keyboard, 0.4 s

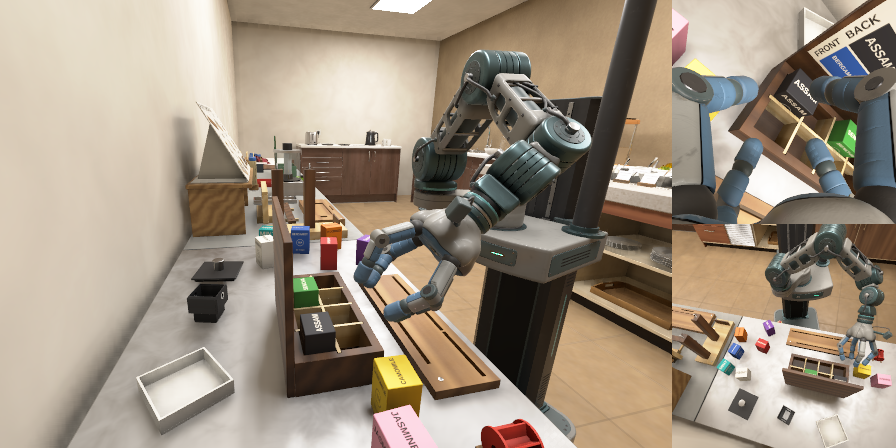R 72 225 417, -74 65 -17, -22 0 97, 68, tips 0 -43 157, 43 0 157, 0 44 157, -44 0 157. Camera 376, 1 28 96, 100 -2 0

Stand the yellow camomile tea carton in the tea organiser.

> d29 f15 s54 k1 j4
